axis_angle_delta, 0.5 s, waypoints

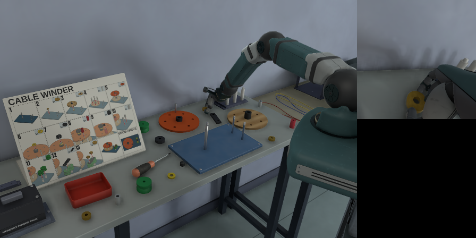R 652 -430 -4, 36 16 -92, 41 -91 0, 20, tips 18 22 106, 17 70 107, 6 44 67. Base. Camera 41 937 787, 42 -76 -49, -86 -50 3

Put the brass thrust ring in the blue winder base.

position: -0.2 0.2 2.8; rotation: -0.93 -0.35 0.10 0.1; gripper: 1.8; thumb: -0.1 0.1 0.0; index: 0.0 -0.3 -0.1; middle: 0.0 0.0 0.0
